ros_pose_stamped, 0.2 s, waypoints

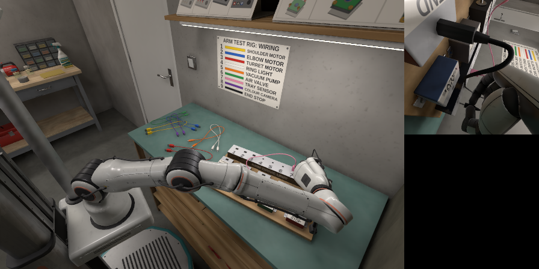R 824 -362 83, 92 4 -40, -3 100 3, 0, tips 26 53 154, 26 78 157, 9 64 91, -14 61 81, -31 59 73. Base. Camera 169 -606 731, 38 70 -60, 85 -52 -7
pose: {position: {x: 0.8239, y: -0.3625, z: 0.0831}, orientation: {x: -0.006, y: 0.835, z: 0.019, w: 0.549}}
gripper: {position: 0.0000}
thumb: {thumb_x: 0.0260, thumb_y: 0.0529, thumb_z: 0.1542}
index: {index_x: 0.0263, index_y: 0.0785, index_z: 0.1569}
middle: {middle_x: 0.0093, middle_y: 0.0639, middle_z: 0.0906}
ring: {ring_x: -0.0140, ring_y: 0.0609, ring_z: 0.0810}
little: {little_x: -0.0310, little_y: 0.0589, little_z: 0.0731}
base: {forward: 0.0000, left: 0.0000, turn_left: 0.000}

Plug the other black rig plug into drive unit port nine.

pose: {position: {x: 0.8234, y: -0.3628, z: 0.0880}, orientation: {x: -0.006, y: 0.835, z: 0.019, w: 0.550}}
thumb: {thumb_x: 0.0277, thumb_y: 0.0659, thumb_z: 0.1482}
index: {index_x: 0.0288, index_y: 0.0661, index_z: 0.1505}
middle: {middle_x: 0.0093, middle_y: 0.0644, middle_z: 0.0881}
ring: {ring_x: -0.0150, ring_y: 0.0615, ring_z: 0.0791}
little: {little_x: -0.0310, little_y: 0.0599, little_z: 0.0716}
base: {forward: 0.0001, left: -0.0002, turn_left: 0.000}
